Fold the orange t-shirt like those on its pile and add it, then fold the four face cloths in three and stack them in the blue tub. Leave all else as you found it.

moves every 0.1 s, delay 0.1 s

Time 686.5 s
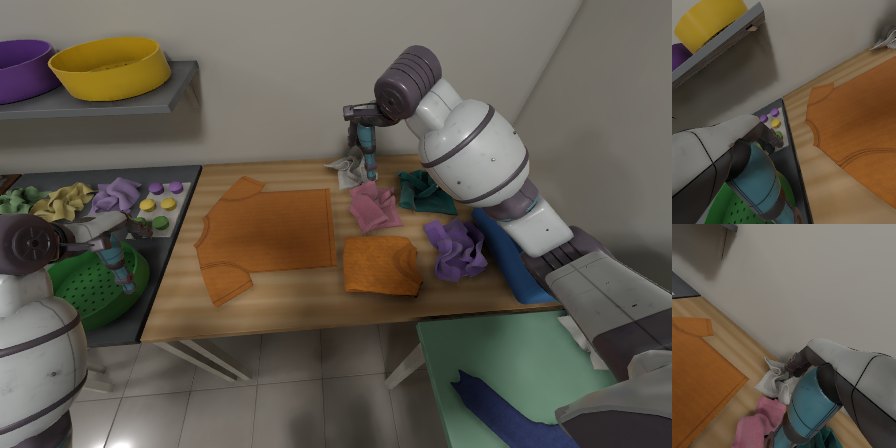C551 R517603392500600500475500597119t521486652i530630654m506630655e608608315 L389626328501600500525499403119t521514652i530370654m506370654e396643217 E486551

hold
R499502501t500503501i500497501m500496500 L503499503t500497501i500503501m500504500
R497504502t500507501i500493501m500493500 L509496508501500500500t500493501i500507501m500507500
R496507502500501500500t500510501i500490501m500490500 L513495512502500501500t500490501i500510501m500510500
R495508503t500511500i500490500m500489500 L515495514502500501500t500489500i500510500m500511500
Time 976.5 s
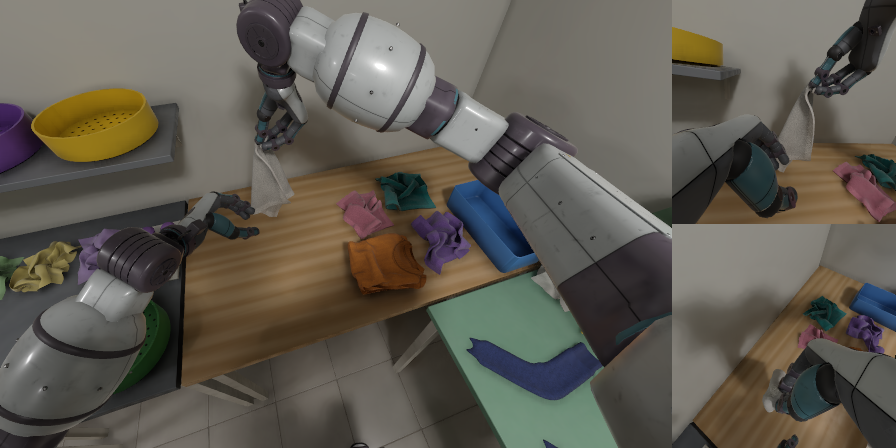C551 R458587387436576498567558546000t522551654i530568656m506562655e576569344 L448624353557575534538512408041t522472653i530411655m506411655e373633219 E493551

L510497505497504509500
L511497506497505511500
L512498506497506511500
L513497506497507512500
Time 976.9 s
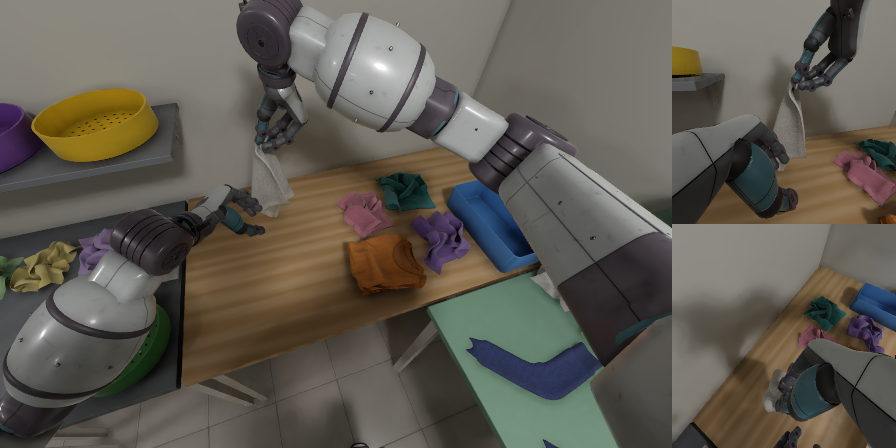C551 R458587387436576498567558546000t522551654i530568656m506562655e576569344 L452624355547584527530513405042t522473653i530411655m506410655e372631231 E493551

L513497506496507513500
L514497507496507514500
L515498507496507515500
L516499507495507515500
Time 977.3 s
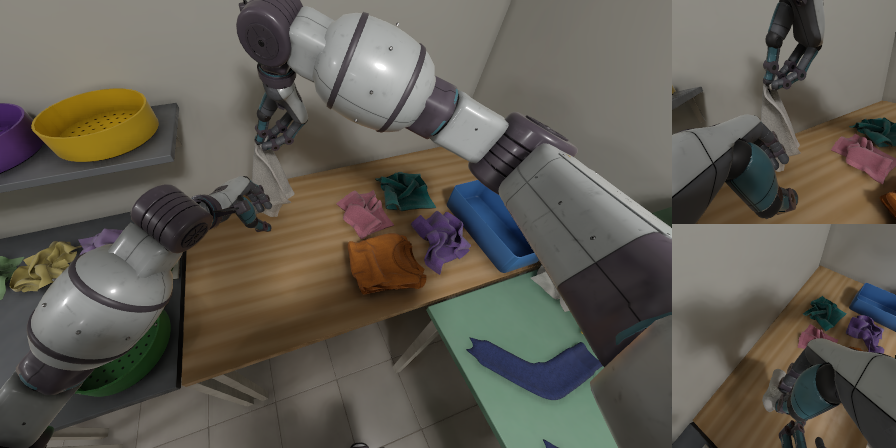C551 R458587387436576498567558546000t522551654i530568656m506562655e576569344 L457623358531593518517513402042t522473653i530411655m506410655e373628247 E493551

L516498508495508516500
L516498508496508516500
L515499507497508517500
L514499507499508517500e510487536
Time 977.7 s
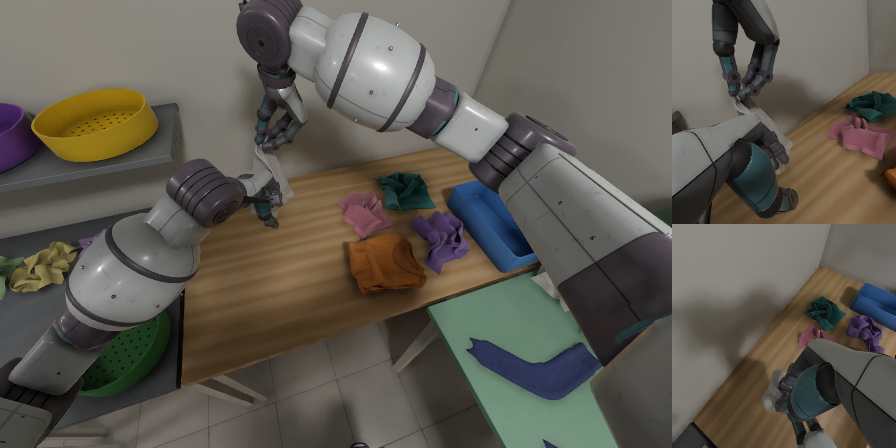C551 R458587387436576498567558546000t522551654i530568656m506562655e576569344 L463623360510599510503510401042t522473653i530411655m506410655e378624264 E493551

L513499508501508518500e509487533
L512500510502507518500e510488529
L512502511502507517500e511490526
L510502512503507516500
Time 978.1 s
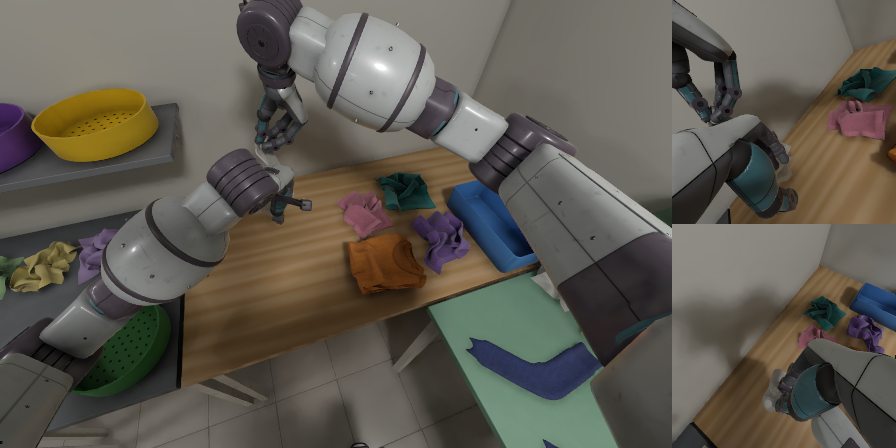C551 R458587387436576498567558546000t522551654i530568656m506562655e576569344 L467624365485598512490511401042t522473653i530411655m506410655e382619277 E493551

L508503512503507515500
L506502513502507515500
L505502513502506514500
L505503512502506513500
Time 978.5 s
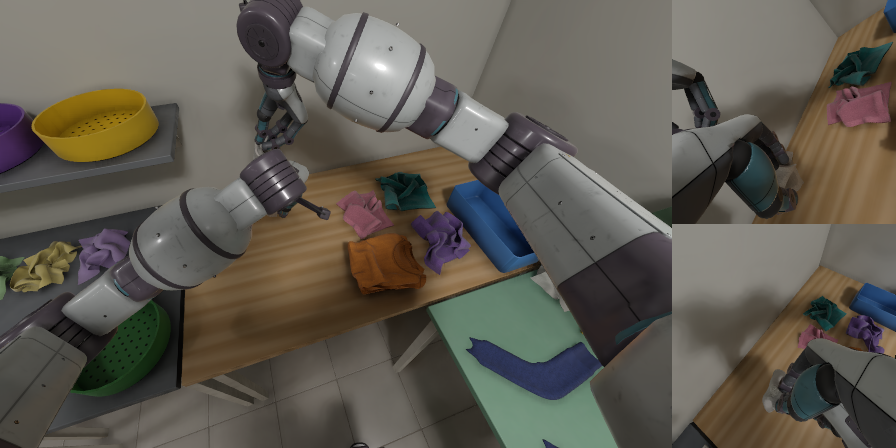C551 R458587387436576498567558546000t522551654i530568656m506562655e576569344 L469625370465592518478510403042t522473653i530411655m506410655e386615286 E493551

L505503511502505512500
L503502511502505511500
L502502510502505510500
L502503509501504509500
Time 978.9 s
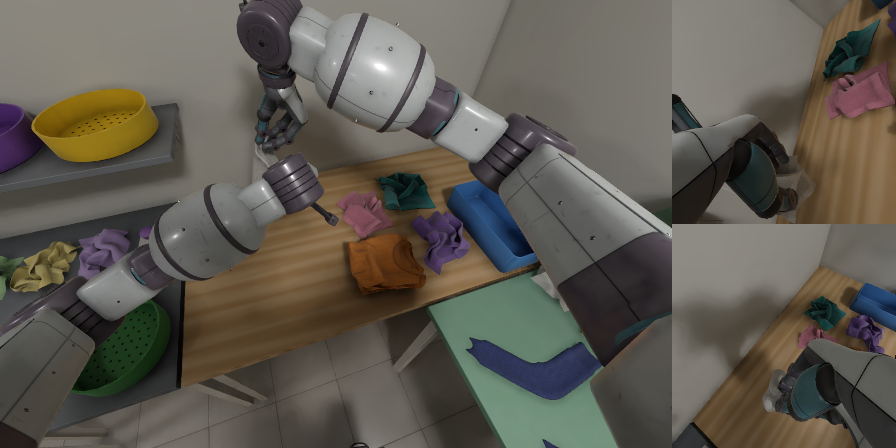C551 R458587387436576498567558546000t522551654i530568656m506562655e576569344 L470625375452585523469508405042t522473653i530411655m506410655e388612291 E493551

L502503508501503508500
L502502508501503507500e501493508
L501502507501503506500
L500502507501503506500
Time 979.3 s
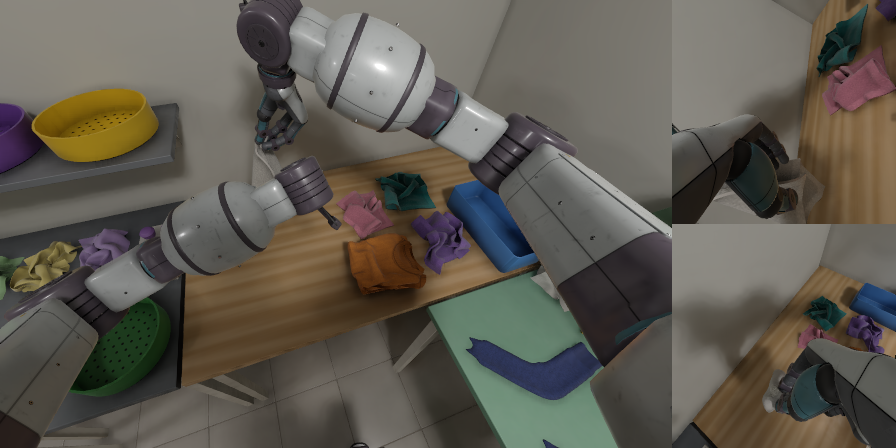C551 R458587387436576498567558546000t522551654i530568656m506562655e576569344 L470626379444578527464506407042t522473653i530411655m506410655e389609294 E493551

L501502506501503506500
hold
hold
hold
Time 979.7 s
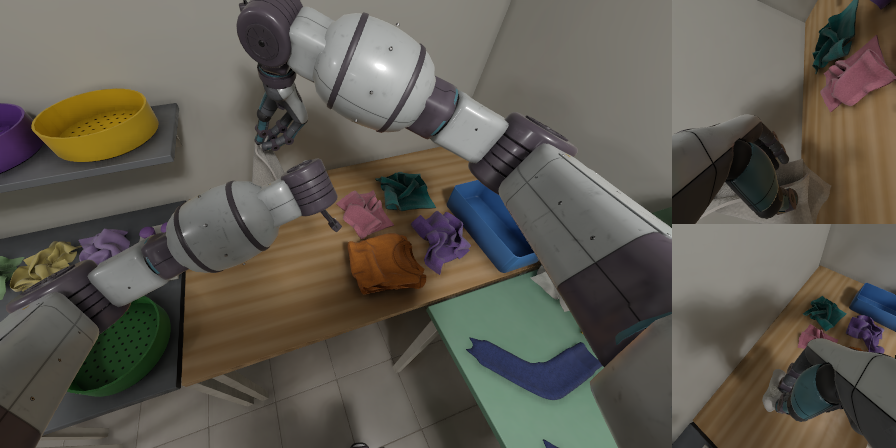C551 R458587387436576498567558546000t522551654i530568656m506562655e576569344 L470627380441575529461505408042t522473653i530411655m506410655e390608295 E493551

hold
L497504502
L494509504
L490514506
L488517508
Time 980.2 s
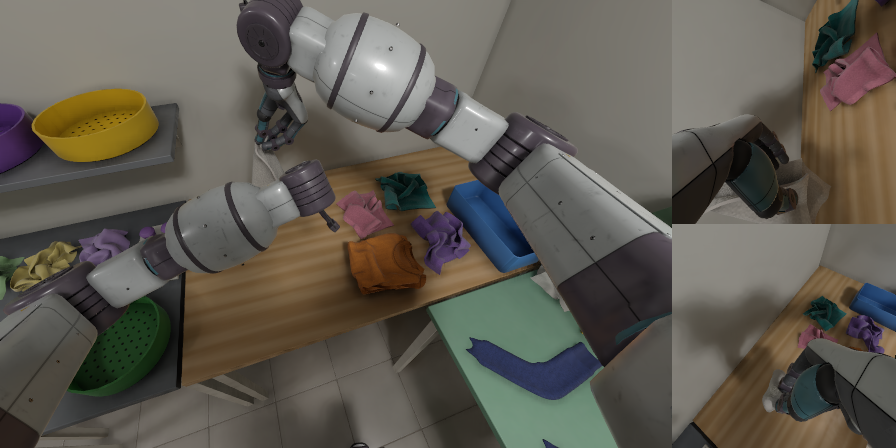C551 R458587387436576498567558546000t522551654i530568656m506562655e576569344 L468629382441575529461505408042t522473653i530411655m506410655e388609294 E493551

L487519509
L488519509
L490515507e493500495
L492511505
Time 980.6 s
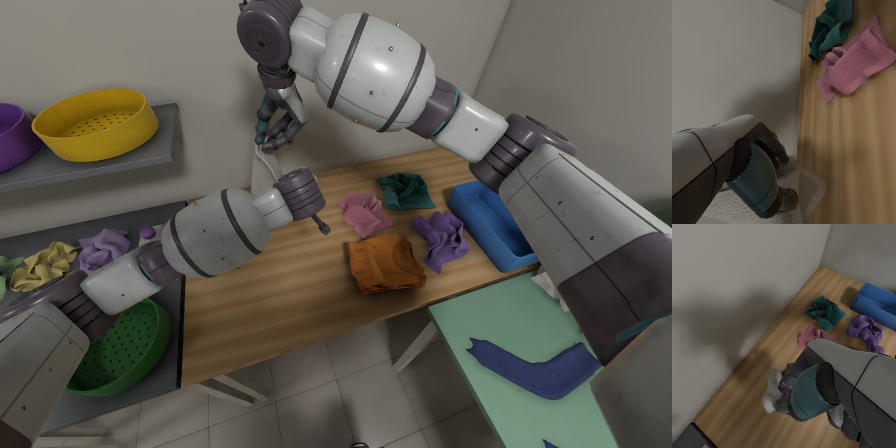C551 R458587387436576498567558546000t522551654i530568656m506562655e576569344 L463637385441575529461505408042t522473653i530411655m506410655e386610291 E493551

hold
L499501501
hold
hold
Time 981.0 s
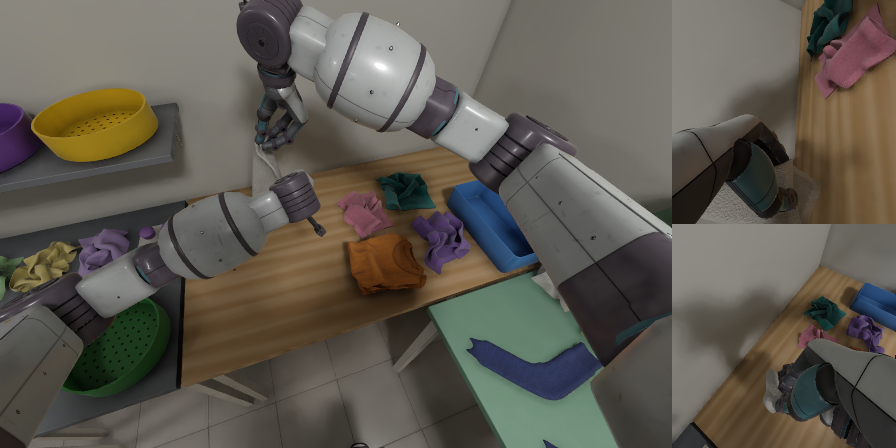C551 R458587387436576498567558546000t522551654i530568656m506562655e576569344 L462639386441575529461505408042t522473653i530411655m506410655e385609290 E493551

hold
Lt500496500i500505500m500504500
Lt500494500i500506500m500506500
Li500506500m500506500
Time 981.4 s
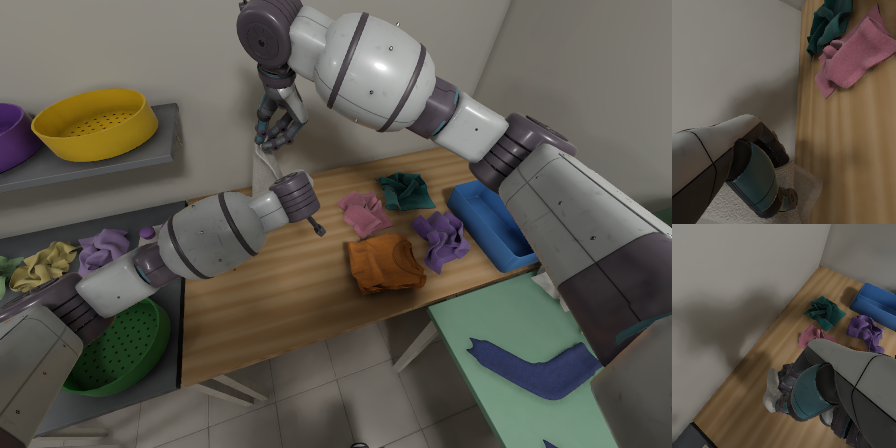C551 R458587387436576498567558546000t522551654i530568656m506562655e576569344 L462639386441575529461505408038t522471653i529413655m506413655e385609290 E493551

Lt500495500i500506500m500506500
Lt500495500i500506500m500506500
Li500506500m500506500
Lt500495500i500507500m500506500
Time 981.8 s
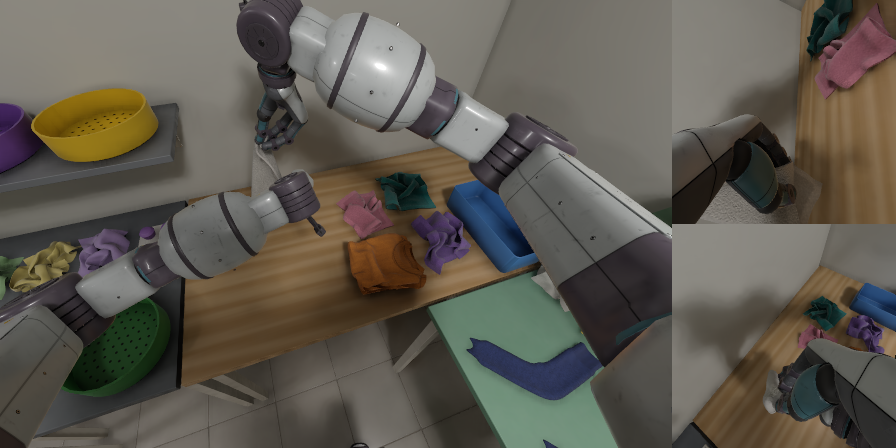C551 R458587387436576498567558546000t522551654i530568656m506562655e576569344 L462639386441575529461505408024t522465653i529421655m506420655e385609290 E493551

Lt499495500i500507500m500506500
Lt499495500i500507500m500506500
Lt500495500i500507500m500506500
Lt500495500i500507500m500506500
